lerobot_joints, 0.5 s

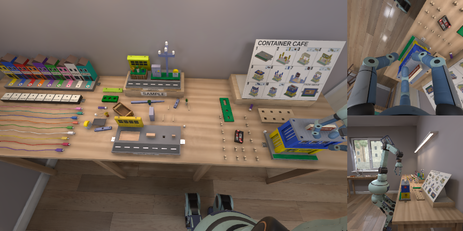R joints 43 -2 116 3 61 -45, 248 -250 1030, -8 -3 -100, 100 2 -8, 33, tips 0 -25 147, 21 12 147, -20 12 146. Torso joints 214. Base. Camera 45 213 1448, 54 2 -84, 4 -100 0
{"j1.pos": 42.9, "j2.pos": -2.4, "j3.pos": 115.9, "j4.pos": 2.8, "j5.pos": 60.9, "j6.pos": -45.1, "grip.pos": 23, "thumb_x.pos": 0.0, "thumb_y.pos": -24.8, "thumb_z.pos": 146.9, "index_x.pos": 21.1, "index_y.pos": 12.5, "index_z.pos": 147.0, "middle_x.pos": -20.4, "middle_y.pos": 11.7, "middle_z.pos": 146.2, "t1.pos": 214.0, "forward.pos": 0.0, "left.pos": 0.0, "turn_left.pos": 0.0}

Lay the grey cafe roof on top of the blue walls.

{"done": true}
